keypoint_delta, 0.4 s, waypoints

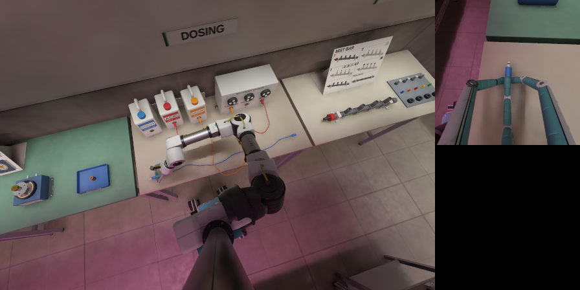R -360 1069 205, -54 83 -17, 12 28 95, 8, tips 0 -7 200, 8 6 199, 12 -7 186. Base. Camera 1078, 0 93 36, 100 0 0

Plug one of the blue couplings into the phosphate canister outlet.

R500502500500500505500498496t500510497i493484494m500501500 B500500500
